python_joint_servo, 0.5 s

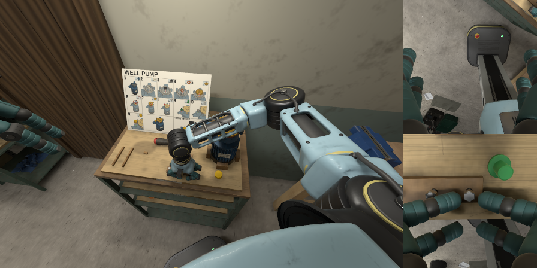R joints 83 32 -107 109 77 -73 -158, 393 -81 827, 0 -1 -100, -53 -85 0, 14, tips 19 -15 109, 19 15 109, -19 15 109, -19 -15 109. L joints 152 49 -116 109 -46 101 -35, 362 197 1205, 0 0 -100, 0 -100 0, 112, tips 19 66 131, 19 -66 131, -19 -66 131, -19 66 131. Torso joints 694. Base. Head -24 49. Camera 125 -31 1391, 60 -27 -75, -41 -91 0
right.servo_j([1.453, 0.562, -1.868, 1.911, 1.343, -1.274, -2.753])
right.gripper.move(0.014)
right.move_thumb(0.019, -0.015, 0.109)
right.move_index(0.019, 0.015, 0.109)
right.move_middle(-0.019, 0.015, 0.109)
right.move_ring(-0.019, -0.015, 0.109)
left.servo_j([2.655, 0.859, -2.020, 1.911, -0.810, 1.756, -0.606])
left.gripper.move(0.112)
left.move_thumb(0.019, 0.066, 0.131)
left.move_index(0.019, -0.066, 0.131)
left.move_middle(-0.019, -0.066, 0.131)
left.move_ring(-0.019, 0.066, 0.131)
torso.move(0.694)
base.move(0.000, 0.000, 0.000)
head.move(-0.421, 0.850)

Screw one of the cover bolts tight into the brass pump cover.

right.servo_j([1.452, 0.563, -1.869, 1.910, 1.340, -1.271, -2.755])
right.gripper.move(0.003)
right.move_thumb(0.019, -0.009, 0.109)
right.move_index(0.019, 0.009, 0.109)
right.move_middle(-0.019, 0.010, 0.109)
right.move_ring(-0.019, -0.010, 0.109)
